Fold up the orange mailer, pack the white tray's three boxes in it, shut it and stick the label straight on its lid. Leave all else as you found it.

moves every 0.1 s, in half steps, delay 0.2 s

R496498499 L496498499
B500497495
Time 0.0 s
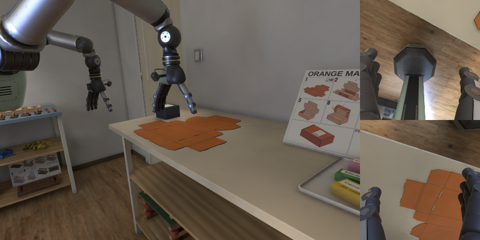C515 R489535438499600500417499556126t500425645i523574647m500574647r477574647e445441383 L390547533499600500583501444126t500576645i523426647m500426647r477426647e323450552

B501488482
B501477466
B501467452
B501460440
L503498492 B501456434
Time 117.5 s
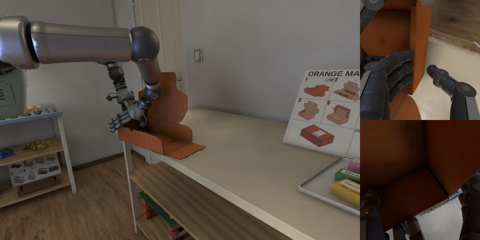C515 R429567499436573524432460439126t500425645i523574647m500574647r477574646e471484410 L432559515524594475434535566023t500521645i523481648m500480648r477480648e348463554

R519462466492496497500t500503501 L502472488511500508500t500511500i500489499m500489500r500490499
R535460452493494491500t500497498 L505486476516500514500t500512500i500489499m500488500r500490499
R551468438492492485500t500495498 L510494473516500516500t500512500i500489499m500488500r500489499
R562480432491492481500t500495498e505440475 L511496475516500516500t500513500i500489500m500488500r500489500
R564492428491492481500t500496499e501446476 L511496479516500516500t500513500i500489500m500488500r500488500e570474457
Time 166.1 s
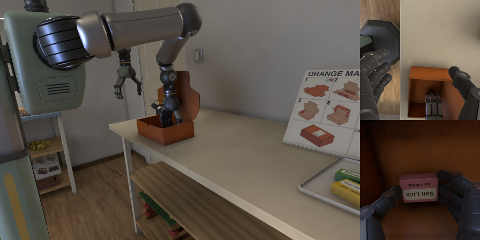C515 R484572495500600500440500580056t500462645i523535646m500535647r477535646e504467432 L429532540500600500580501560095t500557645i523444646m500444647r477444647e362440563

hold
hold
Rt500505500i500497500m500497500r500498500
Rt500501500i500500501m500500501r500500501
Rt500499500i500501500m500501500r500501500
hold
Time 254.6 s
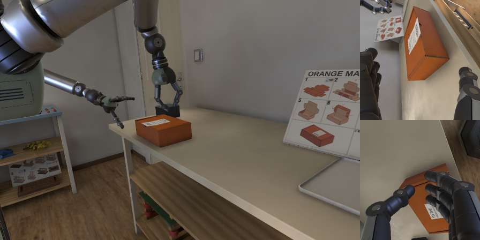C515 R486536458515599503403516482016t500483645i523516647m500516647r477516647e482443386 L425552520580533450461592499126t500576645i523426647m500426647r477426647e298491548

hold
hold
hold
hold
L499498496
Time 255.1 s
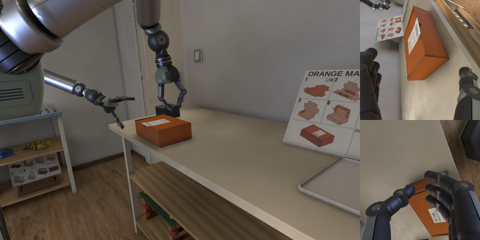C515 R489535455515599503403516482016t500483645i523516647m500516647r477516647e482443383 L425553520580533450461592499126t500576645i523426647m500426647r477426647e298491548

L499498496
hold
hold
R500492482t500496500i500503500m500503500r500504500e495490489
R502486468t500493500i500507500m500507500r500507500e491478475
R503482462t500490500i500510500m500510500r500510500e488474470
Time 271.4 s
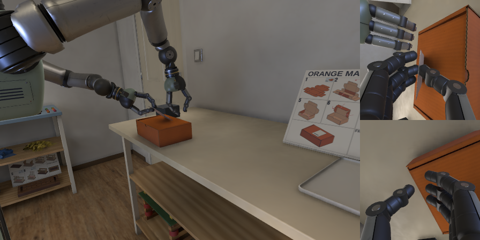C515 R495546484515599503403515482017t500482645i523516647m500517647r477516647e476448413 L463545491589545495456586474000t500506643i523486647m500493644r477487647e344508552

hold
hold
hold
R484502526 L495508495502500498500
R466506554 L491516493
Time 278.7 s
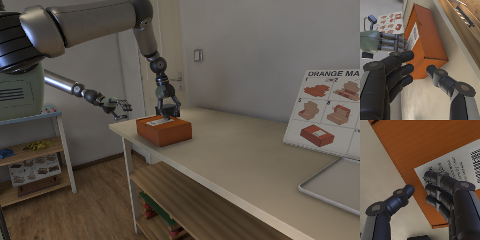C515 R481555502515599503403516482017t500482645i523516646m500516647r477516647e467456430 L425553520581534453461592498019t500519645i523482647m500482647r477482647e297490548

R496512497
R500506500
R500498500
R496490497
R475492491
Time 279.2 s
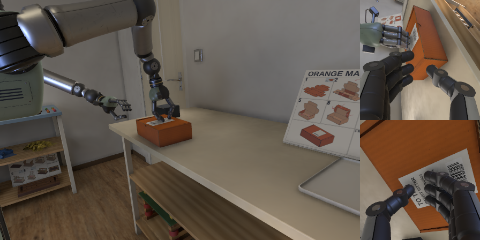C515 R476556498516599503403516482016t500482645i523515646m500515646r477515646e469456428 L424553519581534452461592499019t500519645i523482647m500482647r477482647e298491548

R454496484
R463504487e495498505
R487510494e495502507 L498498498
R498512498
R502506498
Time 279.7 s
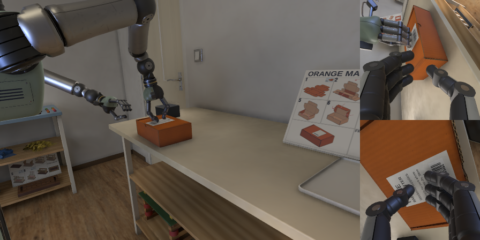C515 R470556496516599503403516482016t500482645i523516646m500515647r477516647e469454427 L424553519581534452461592499019t500519645i523482647m500482647r477482647e298491548

R502498498
R499490494
R481492477m500501500
R465496463
R474504470
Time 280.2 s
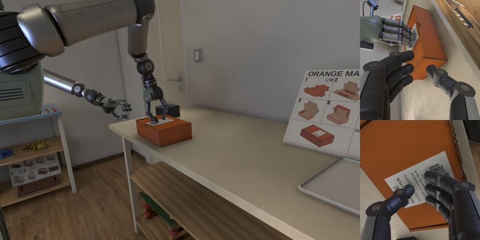C515 R469556496515599503403516482016t500482645i523516646m500515647r477516647e469454427 L425553520581534452461592499019t500519645i523482647m500482647r477482647e298491548

R492510487
R501510496
R502502498
R505472493
R513440482
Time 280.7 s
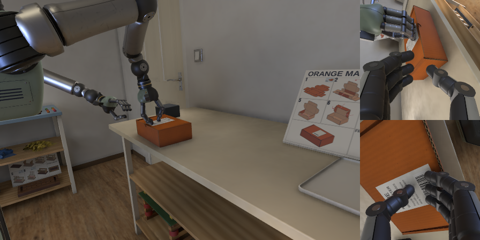C515 R464557491516599503403516482017t500482645i523516646m500516646r477515646e471454425 L424553519581534452461592499019t500519645i523482647m500482647r477482647e298490548

R526430457
R539440433e521458432
R547454424
R549462420
R549472420
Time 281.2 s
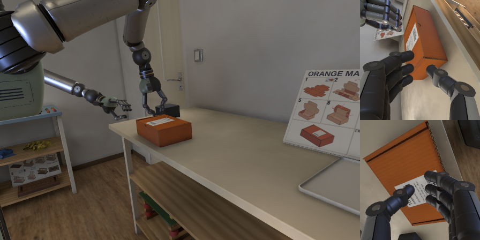C515 R470544482516599503403516482017t500482645i523516646m500516646r477516647e474445414 L424553519581534452461592499019t500519645i523482647m500482647r477482647e298491548

R551476418
R551480418e515490419
R547482422e510490425
R529488451
hold
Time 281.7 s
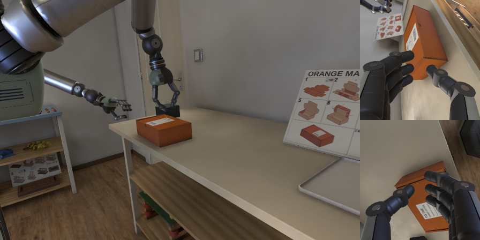C515 R485536459515599503403516482017t500482645i523516646m500516646r477516647e481440385 L425553519581534452461592499019t500519645i523482647m500482647r477482647e298490548

R500500498
hold
R498498498
hold
L499496496
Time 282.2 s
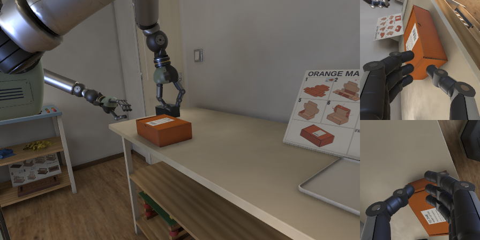C515 R487535455515599503403516482017t500482645i523516646m500516646r477516647e481440383 L424553520581534452461592499019t500519645i523482647m500482647r477482647e298490548

R499498496 L499496496
L499496496
hold
hold
hold
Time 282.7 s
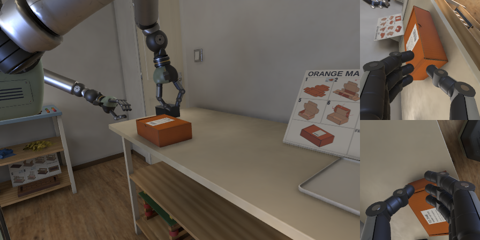C515 R487535455515599503403516482017t500482645i523516646m500516646r477516647e481440383 L424552519581534452461592499019t500519645i523482647m500482647r477482647e297490548

R502492482t500497500i500504500m500504500r500504500 L492494503t500504500i500497500m500496500r500497500
R505486466t500493500i500507500m500507500r500507500 L483490506t500507500i500494500m500493500r500493500
R504482458t500490500i500510500m500510500r500510500 L479486505t500510500i500490500m500490500r500490500
R506482458t500488500i500511500m500511500r500511500 L479486505t500512500i500489500m500489500r500489500
R505484460t500488500i500512500m500512500r500512500 L479486507t500512500i500488500m500488500r500488500
R505486464t500487500i500512500m500512500r500512500 L483488508t500513500i500488500m500488500r500488500
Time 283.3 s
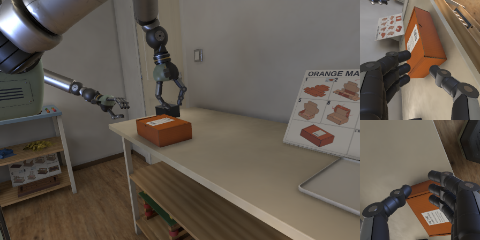C515 R488532448515599503403516482030t500475645i523523646m500523646r477523647e481439377 L421550521581534452461592499033t500526645i523475647m500475647r477475647e295488547

R503490478t500487500i500512500m500512500r500512500 L489492505t500513500i500488500m500488500r500488500
R499496490t500487500i500512500m500512500r500512500 L496496499t500513500i500488500m500488500r500488500
Rt500487500i500512500m500512500r500513500 Lt500513500i500488500m500488500r500488500
Rt500487500i500512500m500512500r500513500 Lt500513500i500488500m500488500r500488500
Rt500487500i500512500m500512500r500512500 Lt500513500i500488500m500488500r500488500
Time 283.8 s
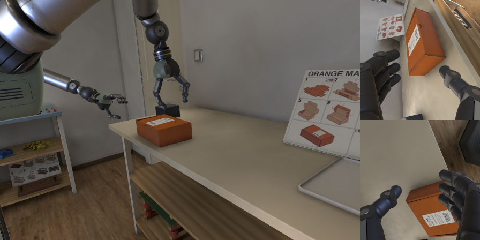C515 R489530442515599503403515482065t500458645i523540647m500540647r477540647e481439370 L418549522581534452461592499068t500543645i523458647m500458647r477458647e291486546

Rt500487500i500512500m500512500r500512500 Lt500513500i500488500m500488500r500488500
Rt500487500i500512500m500512500r500512500 Lt500513500i500488500m500488500r500488500
Rt500488500i500512500m500512500r500512500 L498500500t500513499i500488499m500488499r500488499
Rt500488500i500512500m500512500r500512500 Lt500513499i500488499m500488499r500488499
Rt500487499i500512499m500510500r500511499 Lt500512500i500488500m500488500r500491500
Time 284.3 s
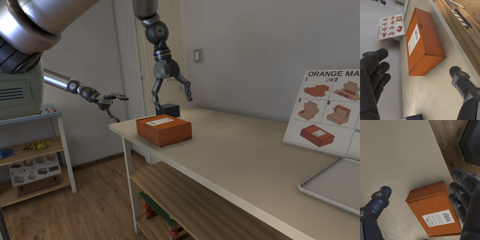C515 R489530442515599503403516482104t500439646i523560647m500560647r477561647e481439370 L418549522581534452461592499107t500563645i523438647m500438647r477438647e291486546

Rt500489499i500510499m500508500r500509499 Lt500507501i500491500m500491500r500492500
Ri500506500m500507500r500506500 Lt500504500r500495500
Rm500504500 Lt500503500
Rt500498500r500501500
hold
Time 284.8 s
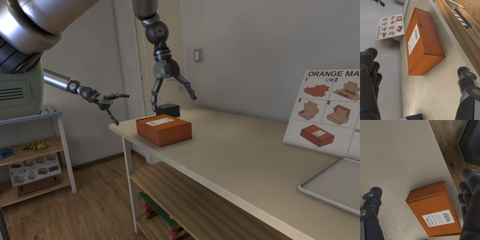C515 R489530442515599503403516482126t500425645i523574646m500574647r477574647e481439370 L418549523581534452461592499126t500574645i523426647m500426647r477426647e291486546

hold
hold
hold
hold
hold
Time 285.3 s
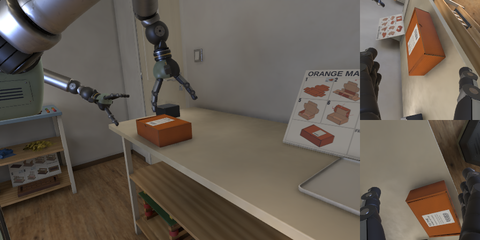C515 R489530442515599503403516482126t500424645i523574647m500574647r477574646e481439370 L418549523581534452461592499126t500576645i523426647m500426647r477426647e291486546

hold
hold
hold
hold
hold
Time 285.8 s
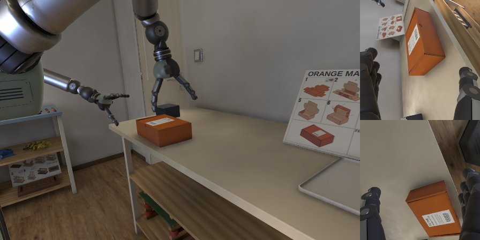C515 R489530442515599503403516482126t500424645i523574647m500574647r477574646e481439370 L418549523581534452461592499126t500576645i523426647m500426647r477426647e291486546

done
